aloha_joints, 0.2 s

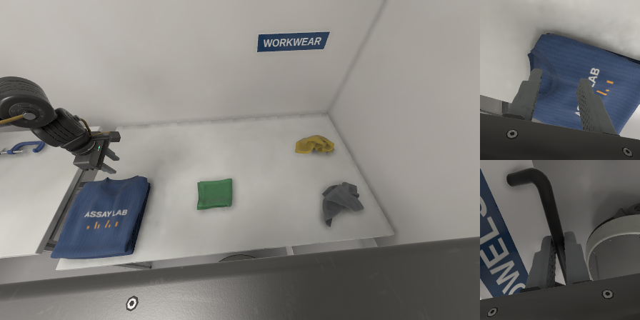R joints -14 40 -114 56 69 -21 -5, 21 -433 652, 57 1 -82, -82 -1 -58, 12. L joints 107 56 -123 110 -65 -3 52, 496 406 1061, 14 0 -99, -99 -1 -14, 40. Torso joints 886. Base. Head -5 55. Camera 122 -6 1571, 57 -5 -82, -9 -100 0
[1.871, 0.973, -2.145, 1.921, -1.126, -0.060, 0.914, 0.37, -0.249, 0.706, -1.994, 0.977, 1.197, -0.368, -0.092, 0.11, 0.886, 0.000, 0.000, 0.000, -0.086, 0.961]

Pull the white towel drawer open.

[1.871, 0.973, -2.145, 1.922, -1.127, -0.061, 0.915, 0.37, -0.299, 0.681, -1.980, 0.918, 1.214, -0.350, -0.065, 0.00, 0.886, 0.000, 0.000, 0.000, -0.084, 0.960]
